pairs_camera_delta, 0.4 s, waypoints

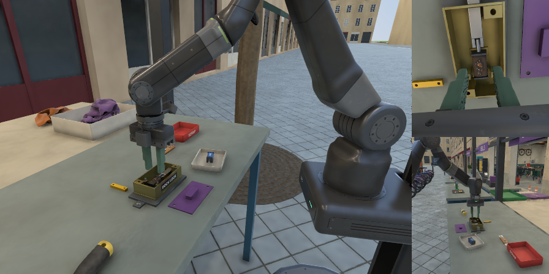R -141 81 662, 0 93 38, 90 16 -40, 31. Base. Camera 404, 0 -93 -38

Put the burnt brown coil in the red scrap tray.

position x=+0 y=+39 z=+16 rotation rx=+0.0 ry=+0.1 rz=+0.0 | base forward=+0 left=+0 turn_left=+0.0
